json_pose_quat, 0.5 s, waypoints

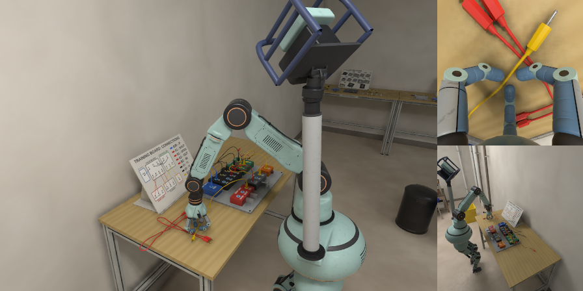R 412 182 819, 0 0 -100, 93 36 0, 22, tips 0 -19 132, 17 9 132, -17 9 132. Base. Camera -208 976 1661, 49 -78 -39, -85 -53 0
{"arm": {"position": [0.412, 0.182, 0.819], "rotation": [0.002, -0.566, -0.825, -0.002], "gripper": 0.022, "thumb": [0.000, -0.019, 0.132], "index": [0.017, 0.009, 0.132], "middle": [-0.017, 0.009, 0.132]}, "base": [0.000, 0.000, 0.000]}

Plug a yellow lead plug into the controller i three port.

{"arm": {"position": [0.412, 0.182, 0.817], "rotation": [0.003, -0.566, -0.825, -0.001], "gripper": 0.007, "thumb": [0.000, -0.011, 0.133], "index": [0.009, 0.005, 0.133], "middle": [-0.010, 0.006, 0.133]}}
